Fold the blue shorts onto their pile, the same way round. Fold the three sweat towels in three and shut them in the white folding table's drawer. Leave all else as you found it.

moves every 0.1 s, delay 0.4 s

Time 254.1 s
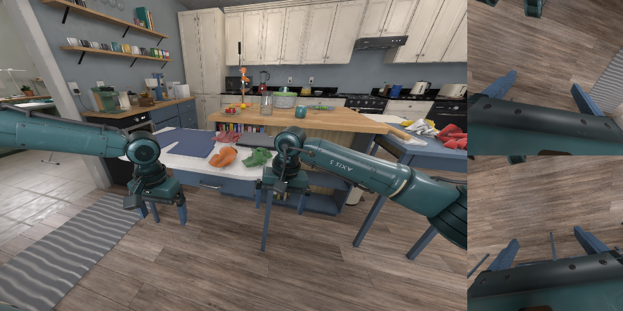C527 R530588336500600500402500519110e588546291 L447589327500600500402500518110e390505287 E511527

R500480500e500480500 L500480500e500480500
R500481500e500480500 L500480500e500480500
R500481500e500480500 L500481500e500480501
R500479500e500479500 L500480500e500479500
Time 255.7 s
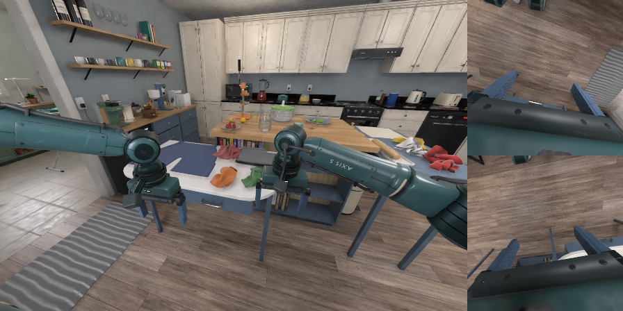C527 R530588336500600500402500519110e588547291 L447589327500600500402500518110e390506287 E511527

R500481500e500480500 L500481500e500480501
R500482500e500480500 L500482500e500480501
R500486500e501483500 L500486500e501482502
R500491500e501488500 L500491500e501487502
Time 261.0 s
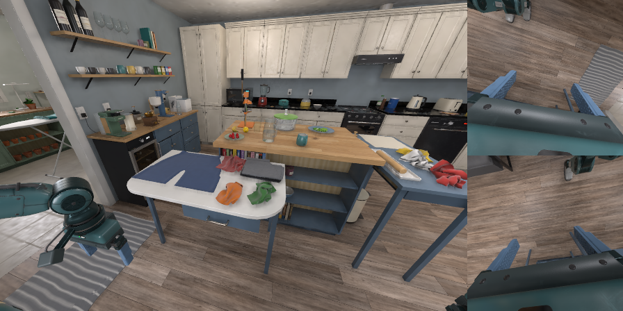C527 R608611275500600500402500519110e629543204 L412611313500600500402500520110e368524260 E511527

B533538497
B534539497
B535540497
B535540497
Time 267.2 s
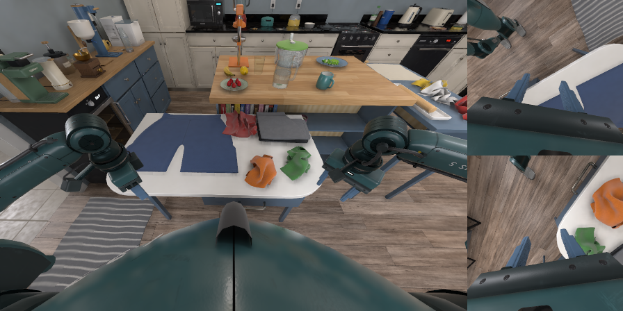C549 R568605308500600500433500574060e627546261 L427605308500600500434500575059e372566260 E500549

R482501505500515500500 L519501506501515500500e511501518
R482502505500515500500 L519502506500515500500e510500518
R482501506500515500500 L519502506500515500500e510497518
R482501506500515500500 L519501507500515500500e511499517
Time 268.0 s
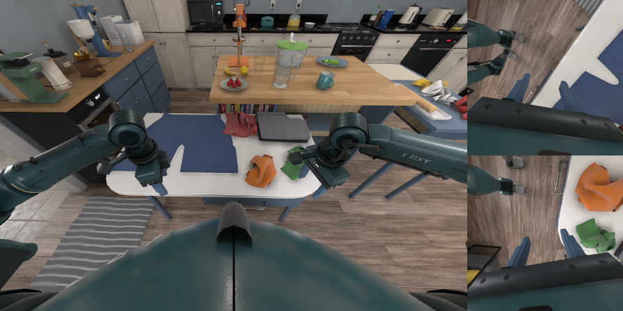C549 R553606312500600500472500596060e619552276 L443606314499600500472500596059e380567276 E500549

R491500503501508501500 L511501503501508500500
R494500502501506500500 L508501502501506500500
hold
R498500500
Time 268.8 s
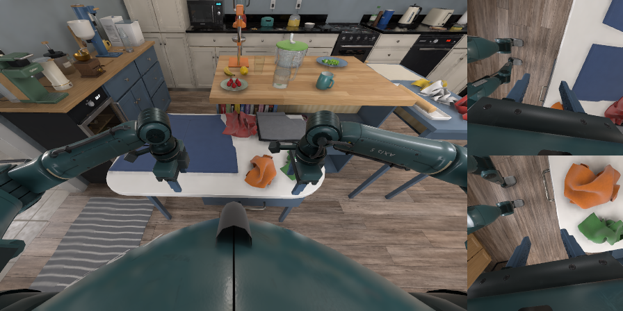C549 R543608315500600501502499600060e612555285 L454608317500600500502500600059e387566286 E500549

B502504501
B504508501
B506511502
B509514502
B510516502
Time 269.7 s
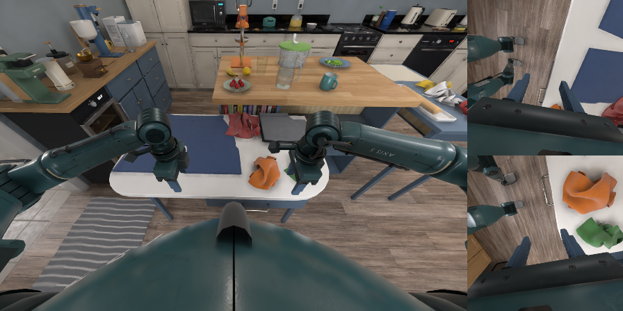C549 R543608315500600501502499600060e610555286 L454608317500600501502499600059e386566286 E500549

B518530504
B519531505
B520534505
B522536505
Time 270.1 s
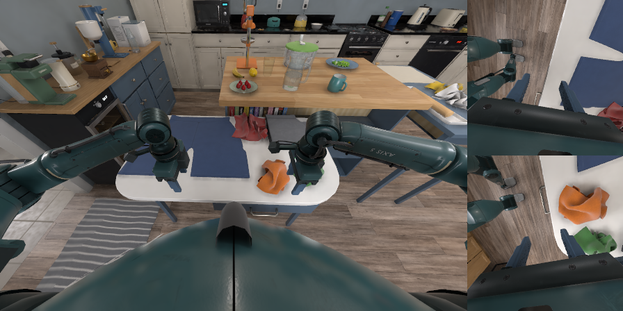C549 R543608315500600501502499600060e611555285 L454608317500600501502499600059e387566286 E500549

B522537505
B523538506
B523539506
R500500500 B524541506
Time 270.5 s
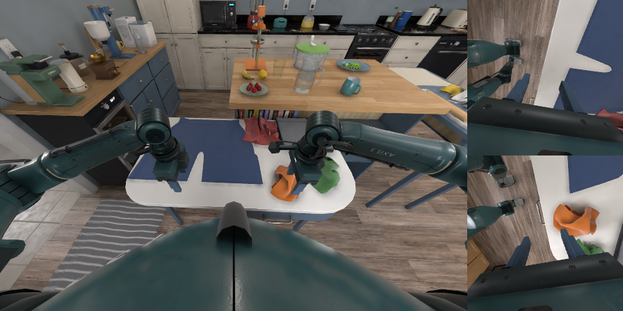C549 R543608315500600501502499600060e609555287 L454608317500600501502499600059e385566287 E500549

B524542506
B524541506
B524541506
B524541506
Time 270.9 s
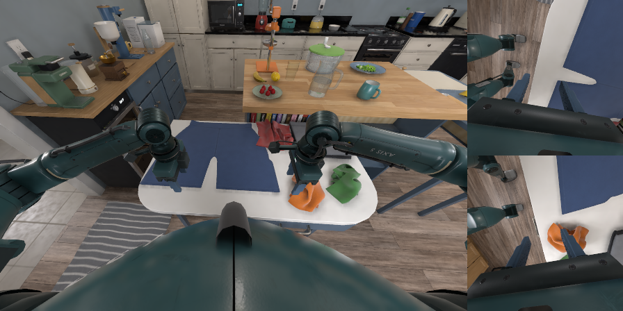C549 R543608315500600501502499600060e611555285 L454608317500600501502499600059e387566286 E500549

B525541507
B524540507
B523539506
B522538505
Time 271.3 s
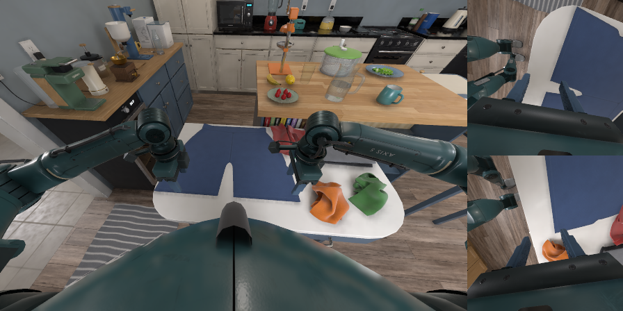C549 R543608315500600501502499600060e609555287 L454608317500600501502499600059e385566287 E500549

B522536505
B521535505
B520533505
B518531505
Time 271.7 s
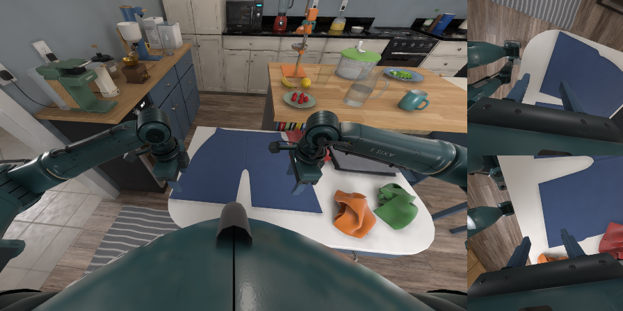C549 R543608315500600500502500600060e610555287 L454608317500600500502500600059e385566286 E500549

B517528505
B515526504
B514524503
B513521503
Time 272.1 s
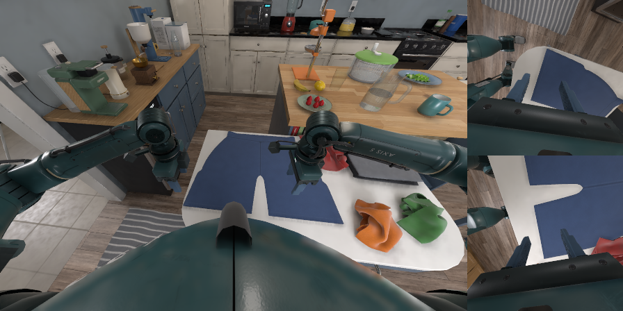C549 R543608315500600500502499600060e610555286 L454608317500600500502500600059e386566286 E500549

B511518503
B509515502
B507512502
B506509501
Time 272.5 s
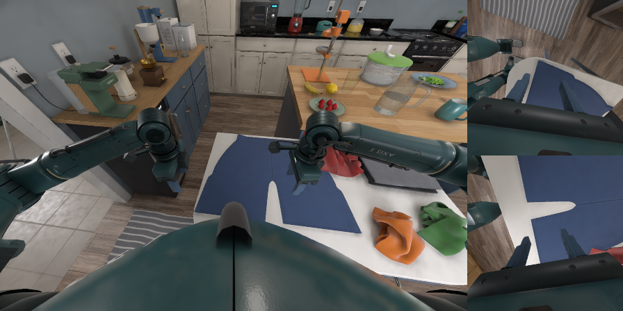C549 R543608315500600500502500600060e612555285 L454608317500600500502500600059e387566286 E500549

B504506501
hold
hold
hold
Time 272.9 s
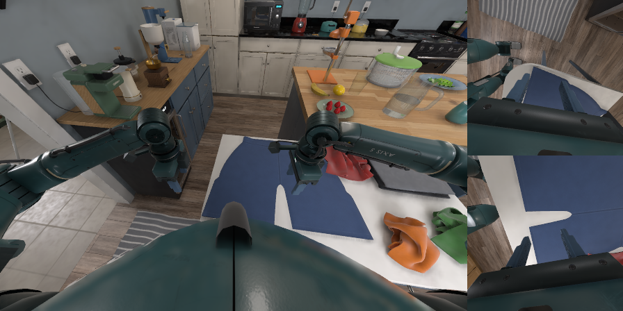C549 R543608315500600501502499600060e612555285 L454608317500600500502500600059e387566286 E500549

R500501500 L500501500
R500506500e500506500 L500506500e500506500
R500513500e500514500 L500513500e500514500
R500521500e500520500 L500521500e500520500
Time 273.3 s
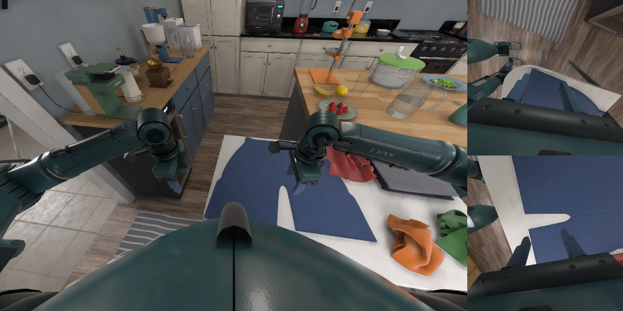C549 R543608315500600501502499600060e612555285 L454608317500600500502500600059e387566286 E500549

R500526500e500523500 L500526500e500523499
R500527500e500524500 L500528500e500524499
R500524500e500523500 L500524500e500523499
R500522500e500522500 L500522500e500522500
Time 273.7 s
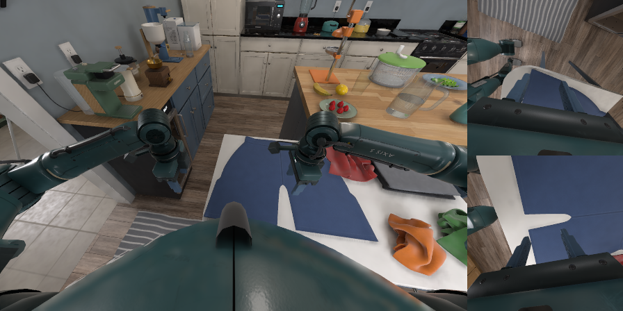C549 R543608315500600500502499600060e612557285 L454608317500600500502500600059e387567286 E500549

R500521500e500522500 L500521500e500522500
R500521500e500522500 L500521500e500522500
R500521500e500521500 L500520500e500521500
R500521500e500521500 L500521500e500521500
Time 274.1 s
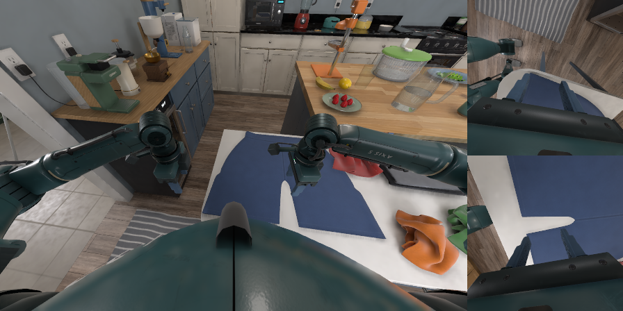C549 R543609315500600500502500600060e612557285 L454609317500600500502500600059e387568285 E500549

R500518500e500520501 L500518500e500520501
R500510501e500515501 L500511500e500515502
hold
R500500500
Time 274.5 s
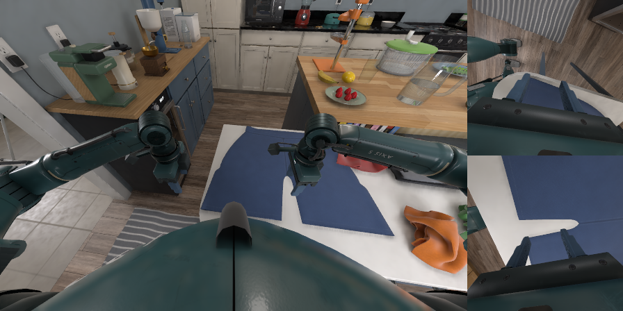C549 R543609315500600501502499600060e612556285 L454609317500600500502500600059e387567285 E500549

hold
hold
hold
R507502496500501500490 L507502499500501500491
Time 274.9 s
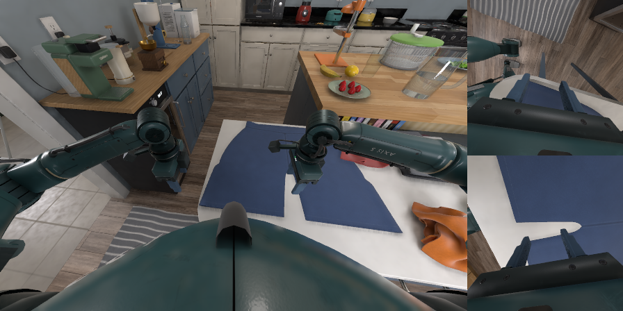C549 R543607315500600501502499600060e612555285 L454607317500600500502500600059e387566286 E500549

R515503493 L516503497
R523505489500502500500 L526504495500502500500e518504514
R528506487500502500500 L531505493500502500500e520499518
R534508484500503500500 L536507493500503500500e526501520
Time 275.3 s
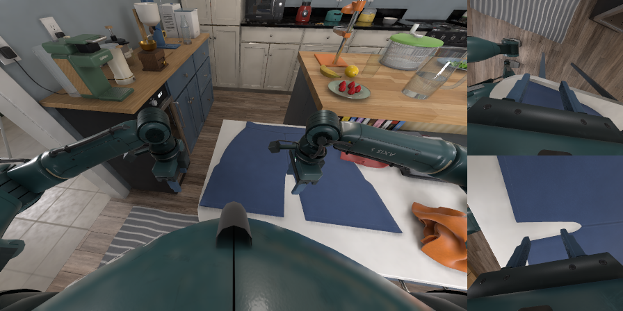C549 R543607315500600501502499600060e612555285 L454607317500600500502500600059e387566286 E500549

R537508483500503500500 L539508492500503500500e531506519
R538508482499504500500 L540508492500503500500
R537508482499504500500 L540507492499504500500e533502518
R538508481500503500500 L541508492e534498518
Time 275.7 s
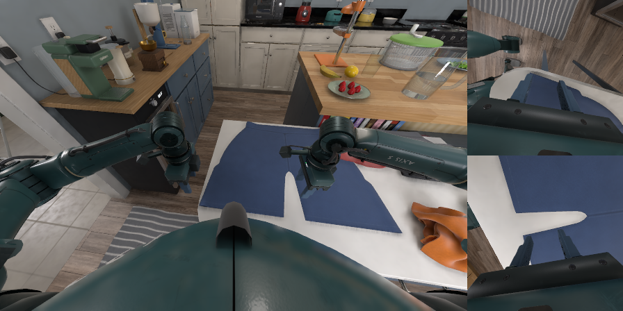C549 R553610310500600501505499600050e621553273 L466610315500600501505499600050e397567293 E500549

R539509482500503500500 L541509491500503499500e536502514
R536513483 L538512491500503499500e534507509
R532516485500502500500 L534516491
R526517488 L527518492500501500500
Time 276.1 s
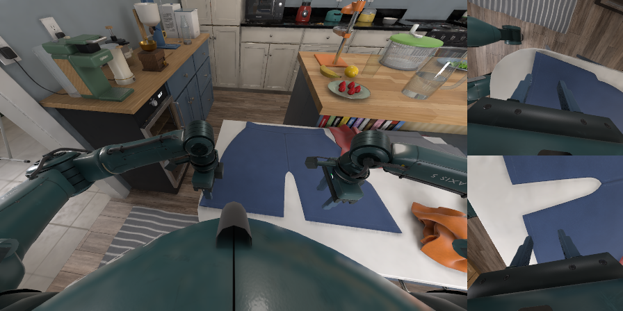C549 R569613303500600500510500599050e629546256 L482613312499600500510500599050e411569301 E500549

R520517491 L520517493
R514514495 L514514494
R510511496 L510511496
R505505498 L505505498
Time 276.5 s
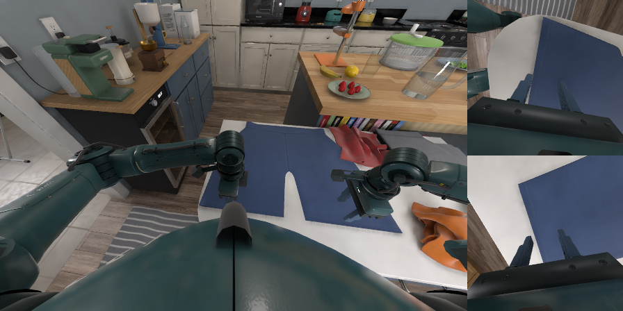C549 R582618297500600500513500599050e631541244 L496617308500600499513501599050e422571304 E500549

hold
hold
L500500500
hold
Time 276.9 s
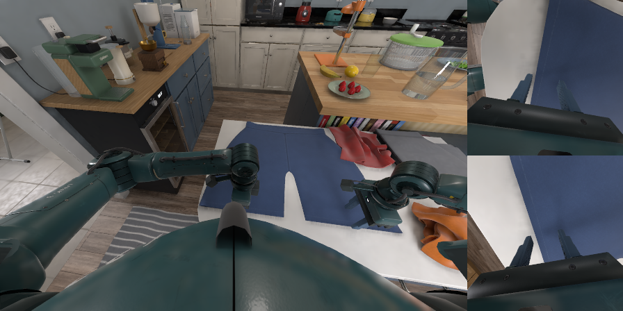C549 R588623294500600500513500599050e631539240 L503623306500600500514500599050e428574303 E500549

R500500500
R500501500 L500501500
R500503500 L500503500
R500505500 L500505500
R500506501 L500506500
R501506501 L500506500
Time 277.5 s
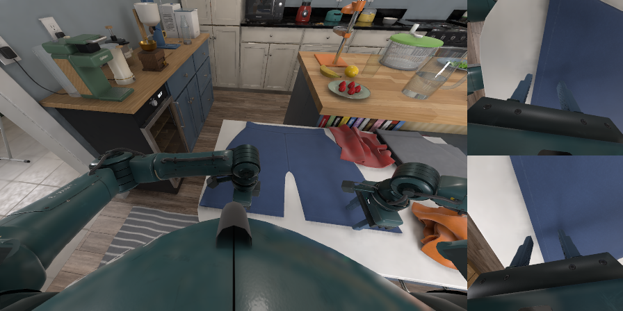C549 R589624294500600500514500599050e632538240 L504624306500600500514500599050e428575303 E500549

R501506500499500500500 L500506500
R500506500 L500506500
R499504500 L500504500
R500502500 L500502500
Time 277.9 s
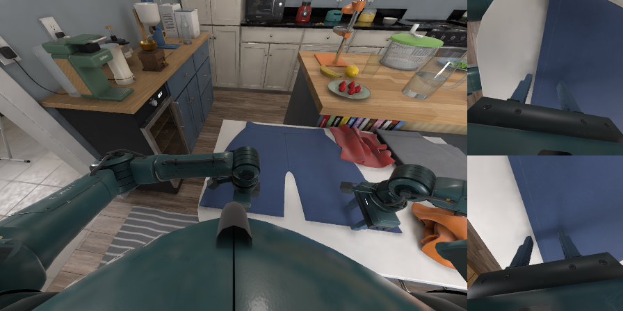C549 R589626294500600500514500599050e631539241 L504626306500600500514500599050e428575303 E500549

R500501500
hold
hold
R500503500 L500502501
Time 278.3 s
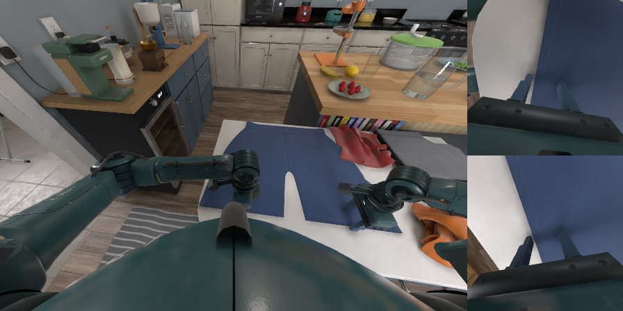C549 R589628294500600499514501599050e631540242 L504628306500600500514500599050e428576302 E500549

R500505500 L500504501
R500505500500500500500
R500505499500500500500 L500503501500500500500
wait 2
R500505499498500500494 L499503500499500500494
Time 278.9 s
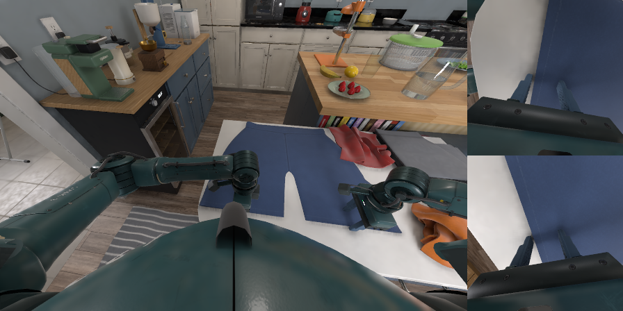C549 R589628295500600501514499599050e632540242 L504629306500600500514500599050e429577302 E500549

R500506499497500501488 L499504500499500501488
hold
R500507497497500501497 L499504498499500501497
hold
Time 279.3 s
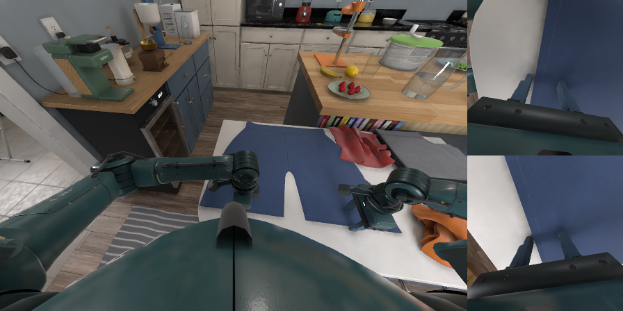C549 R589628294500600501514499599050e632540242 L504629306500600501514499599050e429577302 E500549

R500507496497500500492 L499504498499500500493
hold
R500507495497500500494 L500504498498500501494
hold
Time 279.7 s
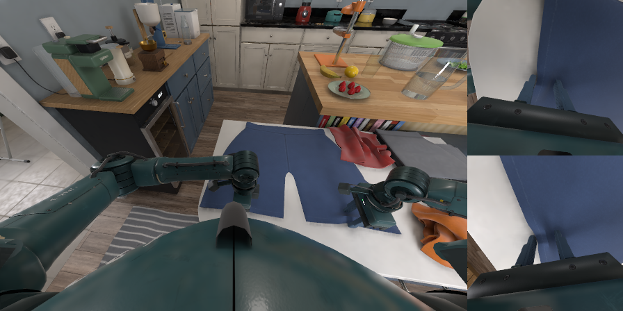C549 R589628295500600501514499599037e632540242 L504629307500600501514499599036e429577302 E500549

R500507496497500501493 L500504498499500501493
L500504498499500500500
R500507496497500500492 L499504498498500500493
hold
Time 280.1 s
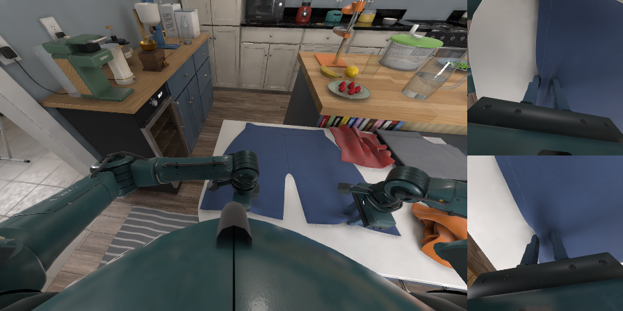C549 R589628295500600501514499599025e632540242 L504629307500600501514499599024e428577302 E500549

R500507497498500500493 L500504499499500501493
R500507497498500501493 L500504499499500501493
R500507497498500501494 L499505499499500501494
R500507497498500500494 L499505499499500500494
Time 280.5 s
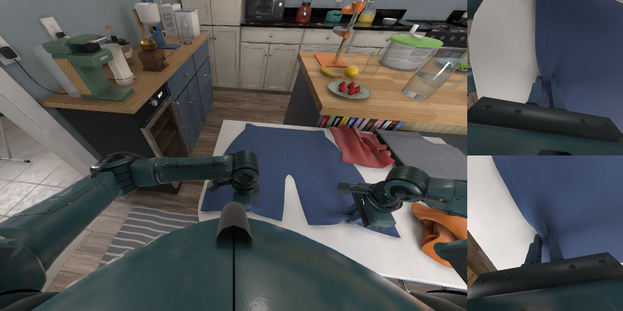C549 R589628295500600500514500599015e632541243 L504628306501600501513499599013e428577302 E500549

R500507497498500500494 L499505499499500500495
hold
hold
hold
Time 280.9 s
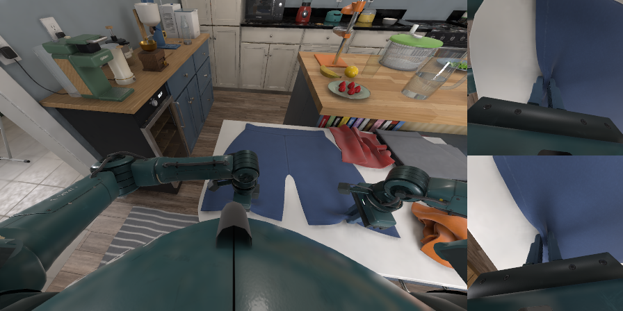C549 R589628295500600500513500599011e632540242 L504628306500600501513499599011e428577302 E500549

R500505495 L499503497499500501500
R500504493 L500501495
R501503491 L500500494
R501503490 L500500492499500501495
R501502487 L500501489
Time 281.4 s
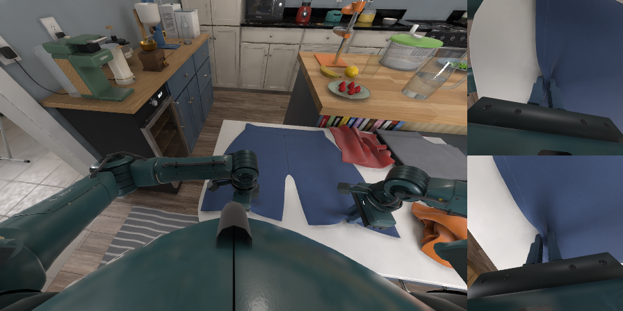C549 R589628295500600500513500599011e632541243 L504628306501600501513499599011e428577302 E500549

R501501484 L501501485499500501500
R502501482 L502501482
R502501481500500500490 L502501481
R503502482 L502502482499501500490
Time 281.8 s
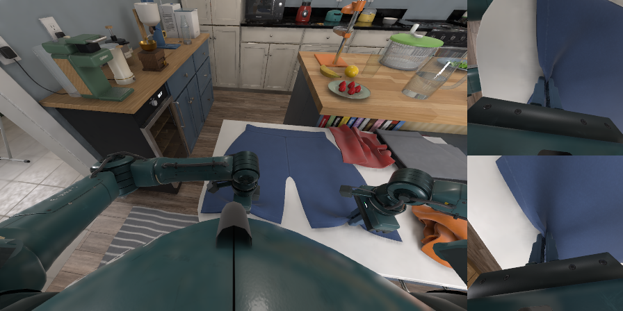C549 R589628292500600499513501599005e632539241 L504627304500600500513500599005e428577302 E500549

R502502483 L502502484
R502502486 L502502486
R502502488 L502502488
R502502490 L501502491
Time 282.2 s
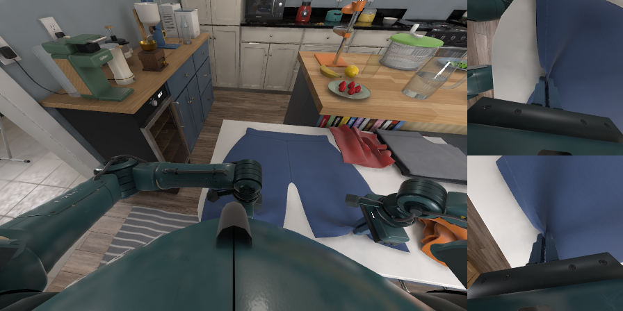C549 R590628285500600499513501599004e632536236 L504627297499600500513501599004e429578301 E500549

R501502493 L500502493
R500502496 L500502496
hold
hold
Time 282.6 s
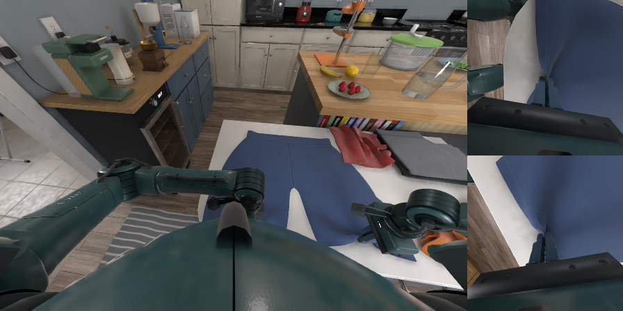C549 R591628280500600500513500599004e631532232 L505627292500600499514501599004e431580300 E500549

hold
R500499497499501500521 L500501496500499500521
R500497495500501500536 L499499493501499500536
R500497493 L499499491
R499498492500500500537 L499499491500500500540
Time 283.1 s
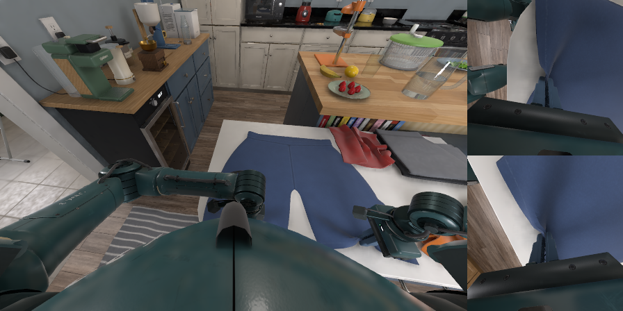C549 R591628278500600499513501599004e631531231 L505627291500600499514501599004e431580300 E500549

R498500491 L499500491
R499500492500500500524 L499500492500500500527
R499500494 L499500494
R499499496 L499500496
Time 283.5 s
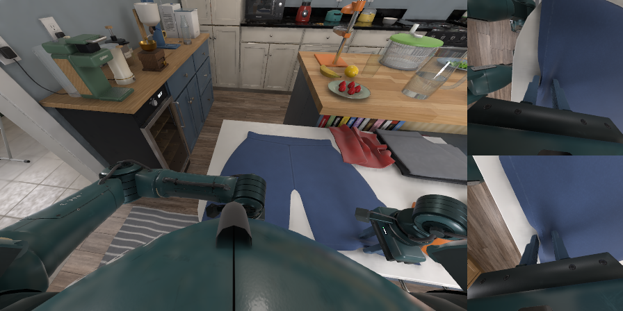C549 R590627276500600499514501599031e631530229 L505627288500600500513500599029e431581300 E500549

R499495499 L499495499
R500490501 L499489501
R499483503 L499483502e501484510
R498479503e498496489 L499479503e501476515
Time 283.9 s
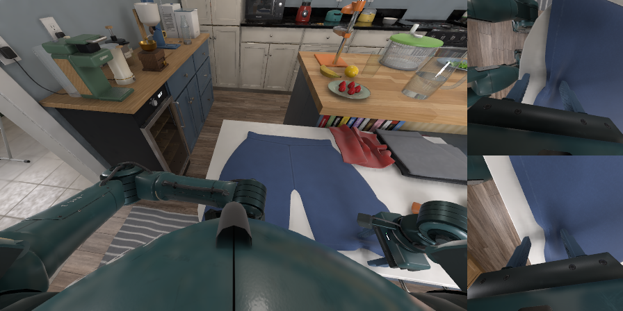C549 R590626273500600499514501599060e631528228 L504627285500600500513500599060e431582299 E500549

R499479503 L499478503e501473516
R499480503 L499479503e501474514
R499485503 L499484502e500482509
R500490503 L499490502
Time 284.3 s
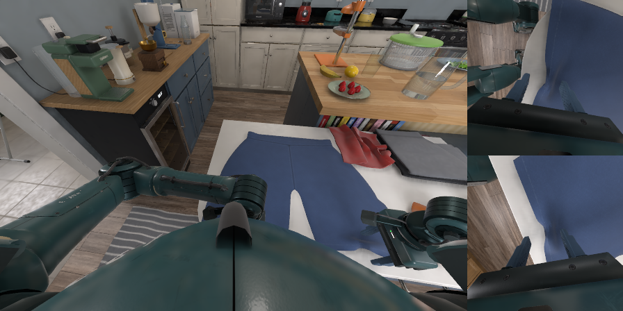C549 R589620274500600499514501599060e630526224 L504621285500600500513500599060e431576303 E500549

L499495501
hold
L500500500
hold
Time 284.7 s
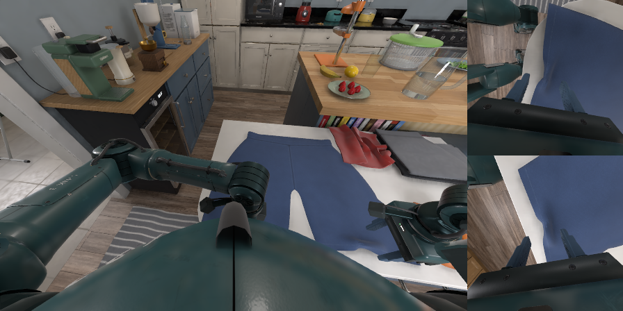C549 R589614275500600499514501599060e629525222 L504614286500600500513500599060e432569306 E500549

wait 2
R495498508500497500486 L498500501500503500482
R490496517501494499500 L495499502500506500500
R485495528502490499500 L493498504500509500500
R482494536503488498500 L491497505500512500500
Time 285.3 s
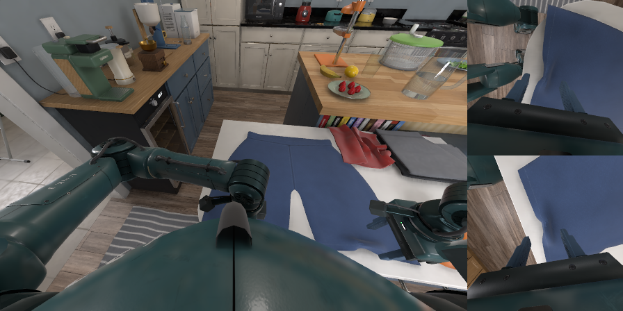C549 R589613275500600499514501599060e629524221 L503613287500600500513500599060e432568307 E500549

R478494542503486498500 L490496505500514500500
R477494544503485498500 L489496506500514500500
R476493545503485499500 L488496506500515500500
R476492546504485498500 L488497506500515500500
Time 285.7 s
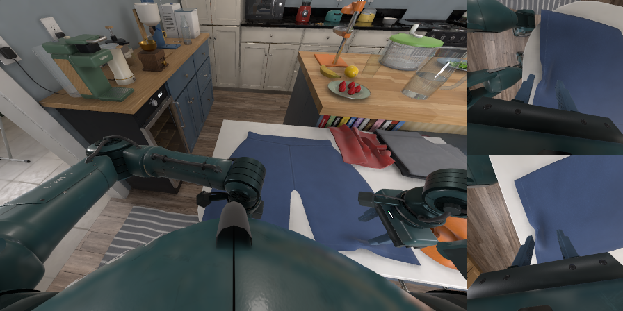C549 R584611286501600502501498600046e631532232 L501612288500600500525500597042e428566307 E500549

R477492546504484498500 L488497506500515500500
R477493545503484498500e484517546 L488497506500515500500
R477493545503485498500 L489496505500515500500
R476493545504485498500 L489496506500515500500
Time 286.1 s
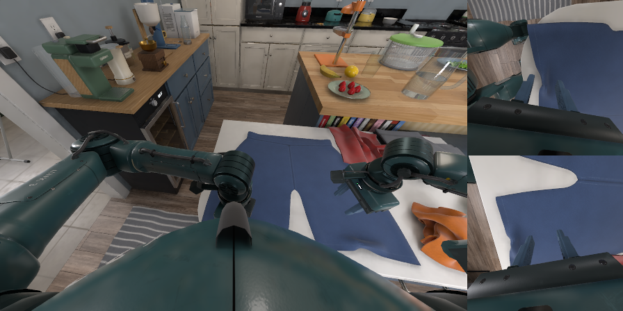C549 R575609302502600506482495598046e631542248 L496611290500600500543500590042e424564307 E500549

R476493545504485499500 L488497506500515500500
R476493545503484498500 L488497506500515500500
R476495543503484498500 L489498505500515500500
R475498541504484497500 L490500504500515500500
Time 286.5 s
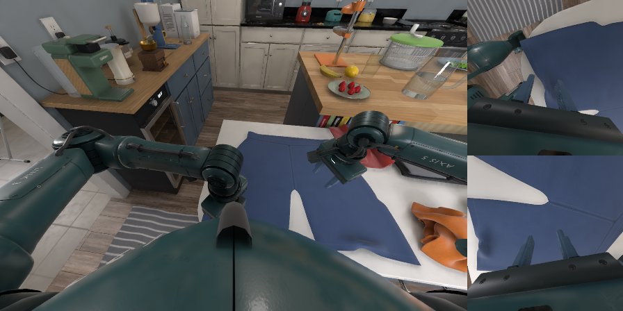C549 R565606321504599511460491591046e624550267 L492609292500600500562500579042e419561307 E500549

R476502539504485496500 L491504503500515500500
R474505538504484495500 L491506503500515500500
R473507537504484495500 L492508502500515500500
R473508535504484495500 L493510501500515500500
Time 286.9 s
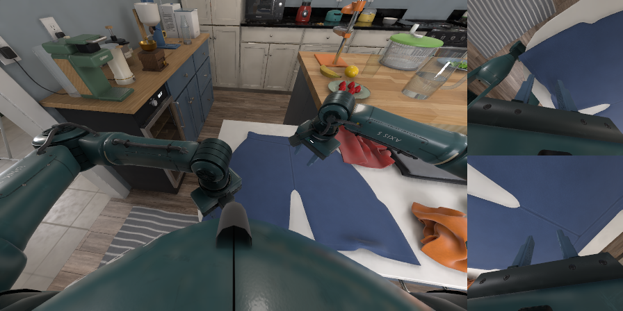C549 R554603342503599517438489577046e611554286 L486608295500600500579500561042e412558306 E500549

R474508535504484495500 L493511501500515500500
R474508535504484495500 L493510501500514500500
R473508535504484496500 L492510501500514500500
R473507535505484496500 L492510501500515500500
